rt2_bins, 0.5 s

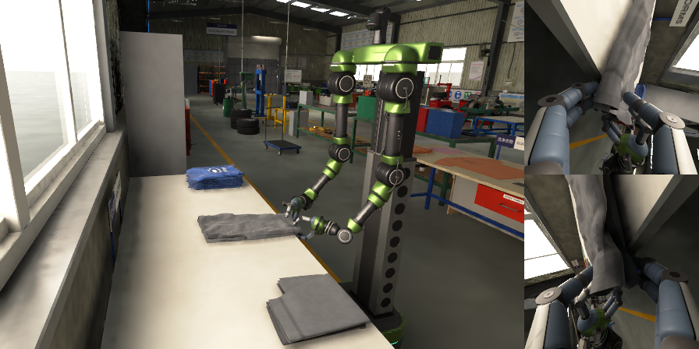R 410 -64 19, 66 64 -39, -28 -26 -92, 40, tips 0 -28 145, 12 29 146, -12 29 146. L 409 49 17, 67 -64 -38, 28 -26 92, 33, tips 0 25 145, 12 -25 146, -12 -25 146. Base. Camera 1069 1465 746, -30 -91 -28, -95 31 3

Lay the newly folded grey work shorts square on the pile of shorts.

0 128 128 128 128 128 128 184 128 122 131 128 132 129 128 132 129 128 128 128 128 128 128 204 128 123 127 128 132 127 128 133 127 128 128 128
